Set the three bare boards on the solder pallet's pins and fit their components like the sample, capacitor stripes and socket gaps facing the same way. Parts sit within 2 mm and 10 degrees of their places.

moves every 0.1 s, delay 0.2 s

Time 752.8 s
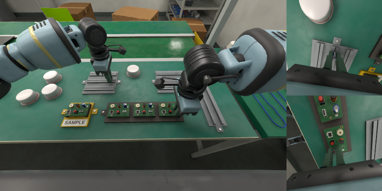C555 R533594297500600499499501600011e609529285 L460594342500600500503500400011e403544290 E500554

R500489500 L500491500
R502480500 L502483499
R511479500 L511476495
R522483500500500500539 L522475489
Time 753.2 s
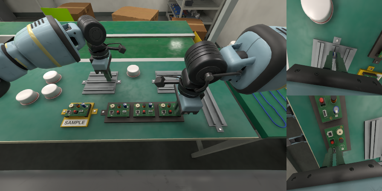C555 R533589297500600499499501600011e609527284 L460591342500600500503500400011e403542290 E500554

R531482501e526491479 L535483482e518490508
R536480501 L545492477e523493509
R538479501 L548498475e526497509
R539479500 L549499474e529499509
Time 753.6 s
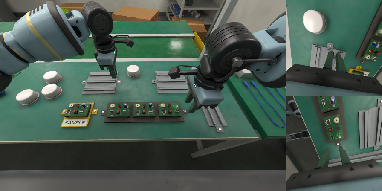C555 R543582298500600499499501600038e616525278 L471584336500600500503500400011e407539292 E500554

R538479500 L549499474e533499509
R538479501501500499500 L549499475e536500508
R538479501 L549500475e537500506
R537480500 L549500475e538499504
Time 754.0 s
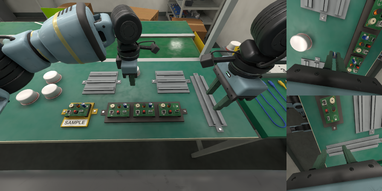C555 R562572298500600500499500600050e630523263 L495583324500600500503500400011e423538297 E500554

R531483500 L549501474e541500503
R522487501500500500500 L548502475e543500501
R512493501 L548504475e543501498
L547505476e541501495
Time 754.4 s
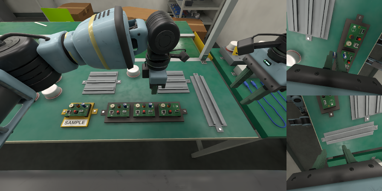C555 R574565298500600500499500600050e636523255 L514583314499600500503500400011e436537298 E500554

L536507481e533503495
L524507488e521503496
L512510494
L504511498
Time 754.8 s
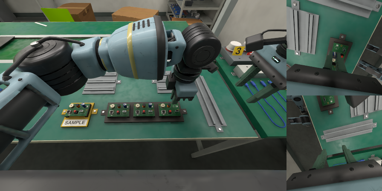C555 R576564298500600500499500600050e637523253 L532586304499600500503500400011e455538296 E500554

L499508500
hold
hold
hold
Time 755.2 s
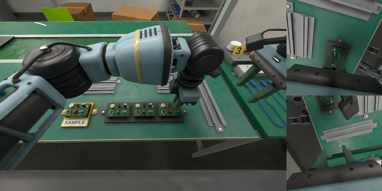C555 R576564298500600500499500600050e637523253 L533589304500600500503501400011e456540296 E500554

L500503500
L500505500
L500505500
L500504500
L500504500
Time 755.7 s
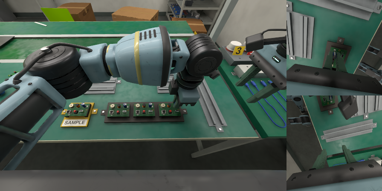C555 R576564298500600500499500600050e637523253 L533590304500600500503500400011e456541296 E500554

L500504500
hold
L500501500
hold
